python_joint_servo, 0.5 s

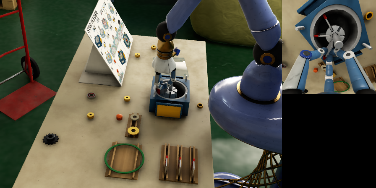R joints 5 26 13 126 -19 31 -109, 421 18 100, 0 -7 -100, -66 75 -5, 0, tips 0 -11 145, 5 4 144, -6 4 144. Torso joints 589. Base. Camera 167 1191 980, 22 -76 -61, -95 -31 4
arm.servo_j([0.095, 0.451, 0.220, 2.202, -0.333, 0.534, -1.901])
arm.gripper.move(0.000)
arm.move_thumb(0.000, -0.011, 0.145)
arm.move_index(0.005, 0.004, 0.144)
arm.move_middle(-0.006, 0.004, 0.144)
torso.move(0.589)
base.move(0.000, 0.000, 0.000)

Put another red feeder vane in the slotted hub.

arm.servo_j([0.094, 0.496, 0.195, 2.249, -0.366, 0.397, -1.889])
arm.move_thumb(0.000, -0.008, 0.144)
arm.move_index(0.001, 0.002, 0.142)
arm.move_middle(-0.002, 0.002, 0.142)
